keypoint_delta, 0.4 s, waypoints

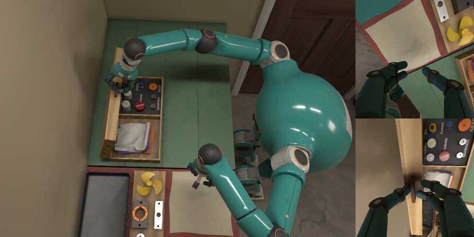R -185 1098 659, -34 94 -8, 94 34 -2, 14, tips 0 -16 144, 12 20 146, -12 9 143. L 136 1193 341, 0 100 -1, -86 0 52, 30, tips 0 24 145, 12 -23 146, -12 -23 147. Base. Camera 2126, 4 90 44, 100 -4 0

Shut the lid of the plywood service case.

R513502496491495506499500505t500498501i500497500m500505503 L500500500497500502504500497t500499500i500500500m500500500 B500500500
